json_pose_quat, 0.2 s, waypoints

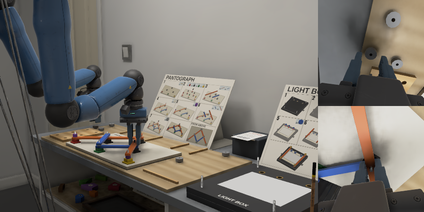R 398 -153 894, 0 0 -100, 69 -72 0, 17. L 530 334 886, 0 0 -100, 6 -100 0, 37. Base. Camera -429 -1256 1248, 64 75 -16, 76 -65 -1
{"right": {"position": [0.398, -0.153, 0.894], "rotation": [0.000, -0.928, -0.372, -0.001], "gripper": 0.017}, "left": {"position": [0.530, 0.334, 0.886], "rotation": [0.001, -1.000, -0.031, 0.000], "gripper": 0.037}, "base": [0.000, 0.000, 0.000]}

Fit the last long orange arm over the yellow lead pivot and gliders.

{"right": {"gripper": 0.037}}
